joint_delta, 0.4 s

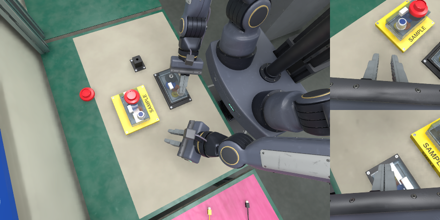R joints 5 24 7 141 102 11 13, 345 -77 82, 29 55 -79, 89 -45 1, 0. L joints 1 27 8 123 84 5 51, 471 73 123, 46 -49 -74, -73 -69 0, 23. Torso joints 499. Camera 562 127 687, -19 -24 -95, -91 42 7

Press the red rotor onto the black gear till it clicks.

R435450411432096548937538 L502500503501504499495500
